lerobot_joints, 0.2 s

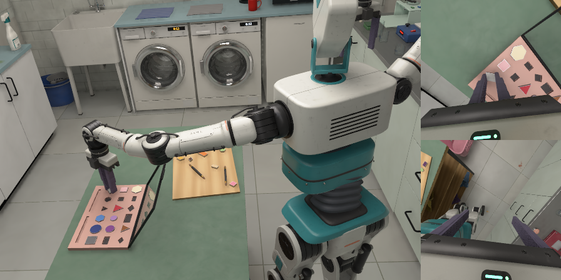R joints -2 131 36 106 -41 102 -144, 315 -307 392, 0 0 -100, 0 -100 0, 128. L joints 60 69 -55 41 79 -86 -90, 413 691 24, 0 0 -100, -87 -50 0, 24. Torso joints 396. Base. Camera -816 691 963, 79 -27 -55, -37 -92 -8
{"right_j1.pos": -2.0, "right_j2.pos": 130.7, "right_j3.pos": 35.7, "right_j4.pos": 106.3, "right_j5.pos": -40.6, "right_j6.pos": 102.4, "right_j7.pos": -143.7, "right_grip.pos": 100, "left_j1.pos": 59.8, "left_j2.pos": 68.9, "left_j3.pos": -55.3, "left_j4.pos": 41.5, "left_j5.pos": 78.6, "left_j6.pos": -86.4, "left_j7.pos": -90.2, "left_grip.pos": 18, "t1.pos": 396.4, "forward.pos": 0.0, "left.pos": 0.0, "turn_left.pos": 0.0}

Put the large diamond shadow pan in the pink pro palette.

{"right_j1.pos": -2.0, "right_j2.pos": 130.7, "right_j3.pos": 35.7, "right_j4.pos": 106.3, "right_j5.pos": -40.6, "right_j6.pos": 102.4, "right_j7.pos": -143.7, "right_grip.pos": 100, "left_j1.pos": 60.1, "left_j2.pos": 68.6, "left_j3.pos": -55.3, "left_j4.pos": 40.8, "left_j5.pos": 78.4, "left_j6.pos": -86.4, "left_j7.pos": -90.6, "left_grip.pos": 26, "t1.pos": 396.4, "forward.pos": 0.0, "left.pos": 0.0, "turn_left.pos": 0.0}
